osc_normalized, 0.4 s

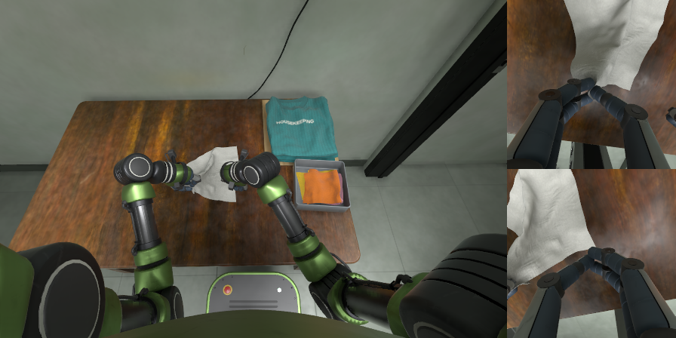R 448 61 142, 20 5 -98, -24 -96 -10, 0, tips 0 -5 145, 12 4 146, -12 4 147. L 447 219 143, 20 -6 -98, 23 -97 11, 0, tips 0 7 145, 12 -5 147, -12 -4 147. Base. Head 0 60. Camera 99 1 859, 50 0 -87, 0 -100 0

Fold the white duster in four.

[-0.178, -0.005, 0.016, 0.000, 0.000, 0.000, 1.00, 0.000, 0.000, 0.000, 0.000, 0.000, 0.000, 0.000, 0.000, 0.000, -0.168, -0.005, 0.013, 0.000, 0.003, 0.018, 1.00, 0.000, 0.000, 0.000, 0.000, 0.000, 0.000, 0.000, 0.000, 0.000, 0.000, 0.000, 0.000, 0.000, 0.000]
